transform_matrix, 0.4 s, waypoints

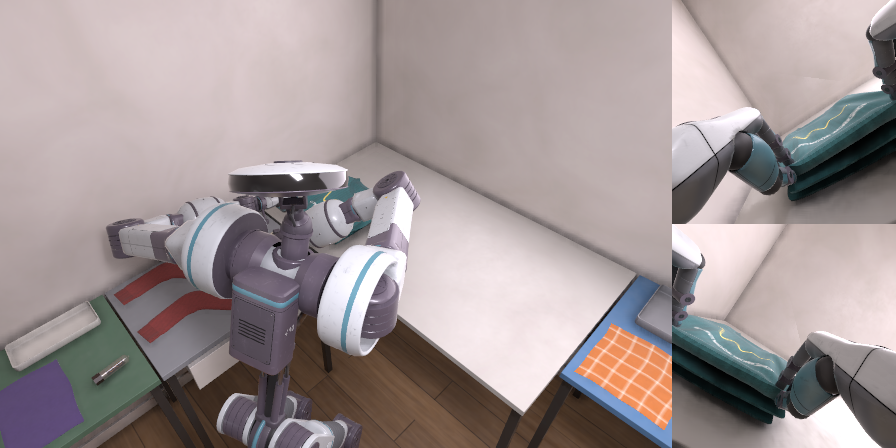R 616 211 74, 56 -20 -80, 76 -27 60, 0, tips 20 43 153, 29 64 155, 6 63 155. L 696 423 74, 56 -20 -80, -76 28 -59, 1, tips 25 -41 154, 32 -62 155, 5 -61 155. Base. Camera -521 -480 1292, 64 38 -66, 47 -88 -5
right matrix: 0.333 0.757 0.562 0.616 0.943 -0.269 -0.197 0.211 0.002 0.595 -0.804 0.074; gripper: 0.000; thumb: 0.020 0.043 0.153; index: 0.029 0.064 0.155; middle: 0.006 0.063 0.155
left matrix: -0.340 -0.755 0.560 0.696 -0.940 0.277 -0.198 0.423 -0.005 -0.594 -0.804 0.074; gripper: 0.001; thumb: 0.025 -0.041 0.154; index: 0.032 -0.062 0.155; middle: 0.005 -0.061 0.155
base: 0.000 0.000 0.000

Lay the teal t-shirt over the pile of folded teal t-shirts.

right matrix: 0.334 0.759 0.560 0.616 0.943 -0.271 -0.195 0.211 0.004 0.592 -0.806 0.075; thumb: 0.022 0.046 0.151; index: 0.030 0.071 0.154; middle: 0.006 0.073 0.154
left matrix: -0.341 -0.762 0.551 0.696 -0.940 0.281 -0.193 0.423 -0.007 -0.584 -0.812 0.075; gripper: 0.000; thumb: 0.022 -0.045 0.150; index: 0.030 -0.072 0.155; middle: 0.005 -0.076 0.155
